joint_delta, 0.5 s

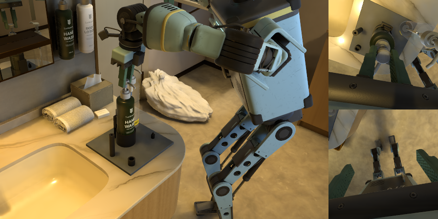R joints 137 16 -66 97 -61 115 -87, 360 -48 398, 0 0 -100, 0 -100 0, 110. L joints -33 130 66 97 110 -83 8, 524 283 249, 12 -7 -99, -58 -82 -1, 23. Torso joints 435. Camera 530 1207 755, -12 -83 -55, -99 11 6

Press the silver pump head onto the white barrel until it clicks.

R504498501496501502500500 L499503500495505490497477 T499
